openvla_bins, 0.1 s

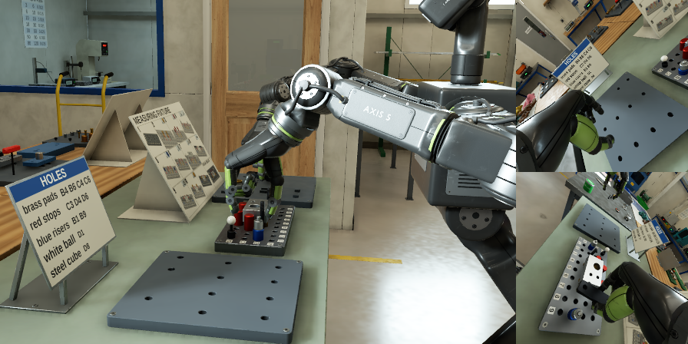R 16 6 1301, -2 97 23, -38 21 -90, 10, tips 15 27 124, 15 61 126, 7 45 63, -10 42 56, -22 41 51. L -10 58 831, -2 97 22, 95 9 -31, 28, tips 15 -17 124, 15 -77 125, 6 -43 75, -10 -40 66, -22 -39 60. Base. Camera 399, 2 -97 -22

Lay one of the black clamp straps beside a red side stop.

127 128 118 128 149 133 0 128 128 128 128 128 128 128 128 128 128 128 128 128 128 128 128 128 128 128 128 128 75 128 128 128 128 128 128 128 128 128 128 128 128 128 128 128 128 128 128
